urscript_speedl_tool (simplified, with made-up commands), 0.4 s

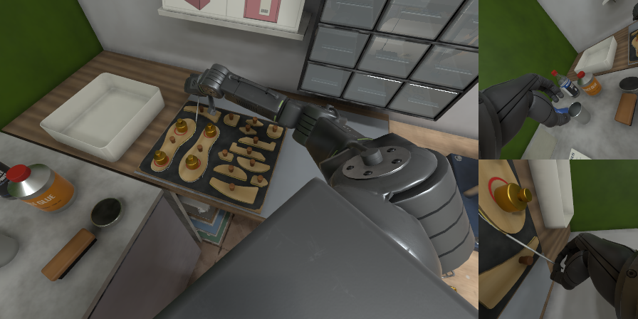R -142 510 622, 8 79 60, -97 -8 23, 0, tips 14 33 91, 16 44 92, 6 37 59, -8 34 53, -18 33 48. L -483 318 -23, -14 94 31, 40 34 -85, 30, tips 13 -18 105, 20 -61 106, 6 -61 106, -8 -34 55, -18 -33 50. Base. Head -40 56. Camera 601, 0 83 56, 100 0 0

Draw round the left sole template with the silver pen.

right: speedl(in_tool([0.006, 0.119, 0.010, -0.08, -0.08, -0.91]), a=5)
right: rq_move(255)
right: set_thumb([0.000, 0.000, 0.000])
right: set_index([0.000, 0.000, 0.000])
right: set_middle([0.000, 0.000, 0.000])
right: set_ring([0.000, 0.000, 0.000])
right: set_little([0.000, 0.000, 0.000])
left: speedl(in_tool([0.000, 0.000, 0.000, 0.00, 0.00, 0.00]), a=5)
left: rq_move(159)
left: set_thumb([0.000, 0.000, 0.000])
left: set_index([0.000, 0.000, 0.000])
left: set_middle([0.000, 0.000, 0.000])
left: set_ring([0.000, 0.000, 0.000])
left: set_little([0.000, 0.000, 0.000])
set_base([0.000, 0.000, 0.000])
set_head([0.00, 0.00])
